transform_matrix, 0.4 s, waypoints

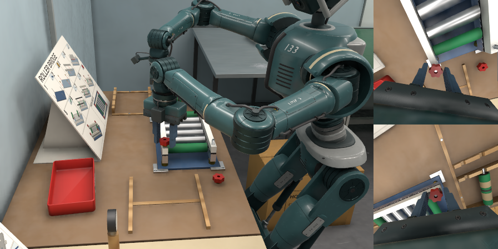R 483 -146 87, 0 1 -100, -20 -98 -1, 39. L 485 143 87, 0 0 -100, -81 58 0, 39. Base. Camera 557 1135 647, -12 -88 -45, -99 12 3
right matrix: 0.979 -0.204 0.000 0.483 -0.204 -0.979 0.008 -0.146 -0.002 -0.008 -1.000 0.087; gripper: 0.039
left matrix: -0.580 -0.814 0.000 0.485 -0.814 0.580 -0.005 0.143 0.004 -0.003 -1.000 0.087; gripper: 0.039
base: 0.000 0.000 0.000

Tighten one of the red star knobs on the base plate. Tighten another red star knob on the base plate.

right matrix: 0.980 0.198 0.004 0.483 0.198 -0.980 0.008 -0.147 0.005 -0.007 -1.000 0.087; gripper: 0.025
left matrix: -0.213 -0.977 -0.004 0.485 -0.977 0.213 -0.004 0.143 0.005 0.004 -1.000 0.087; gripper: 0.024
